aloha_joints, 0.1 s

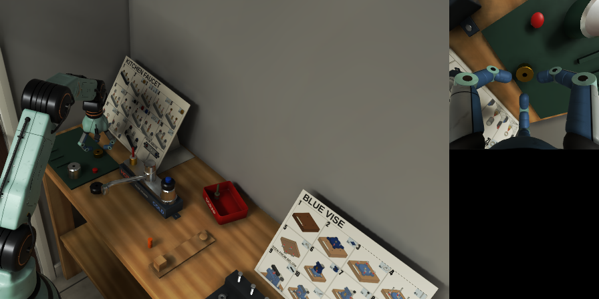R joints -38 34 82 -7 58 -81, 440 344 51, 0 -1 -100, -53 85 0, 45, tips 0 -31 133, 26 15 133, -26 15 133. Torso joints 254. Base. Camera -189 -810 1125, 59 50 -63, 71 -70 11
[-0.656, 0.586, 1.429, -0.116, 1.009, -1.422, 0.31, 0.000, -0.031, 0.133, 0.026, 0.015, 0.133, -0.026, 0.015, 0.133, 0.254, 0.000, 0.000, 0.000]

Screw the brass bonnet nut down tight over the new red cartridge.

[-0.655, 0.608, 1.443, -0.119, 0.974, -1.417, 0.31, 0.000, -0.031, 0.132, 0.027, 0.016, 0.133, -0.026, 0.015, 0.133, 0.254, 0.000, 0.000, 0.000]
